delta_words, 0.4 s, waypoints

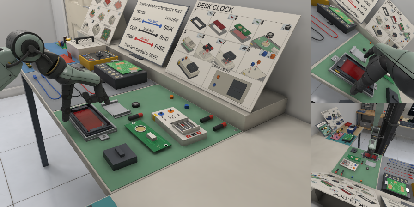R -205 389 732, 6 100 5, 79 -8 61, 83, tips 19 -13 147, 20 125 148, 8 52 90, -14 48 80. Base. Camera 439, 0 45 89, 100 0 0

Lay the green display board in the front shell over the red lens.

R right 11 up 3 near 6 tipaway 0 close 24t500517501i499481502m500500500r500500500 B500500500
